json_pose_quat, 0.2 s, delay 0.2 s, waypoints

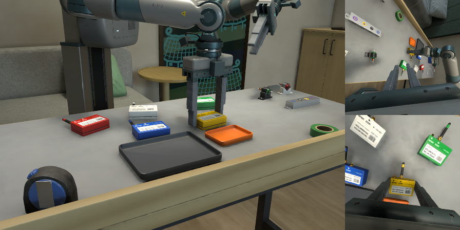R 723 -482 816, 0 0 -100, 49 87 0, 79. L 764 -178 974, -10 -75 -65, -7 -65 76, 28. Camera 992 -1201 1095, -43 84 -34, 89 46 0
{"right": {"position": [0.723, -0.482, 0.816], "rotation": [0.001, 0.253, 0.967, -0.001], "gripper": 0.079}, "left": {"position": [0.764, -0.178, 0.974], "rotation": [0.416, 0.907, -0.051, -0.030], "gripper": 0.028}}

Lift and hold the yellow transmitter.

{"right": {"position": [0.725, -0.460, 0.873], "rotation": [-0.025, 0.303, 0.952, 0.025], "gripper": 0.066}, "left": {"rotation": [0.414, 0.908, -0.053, -0.029]}}
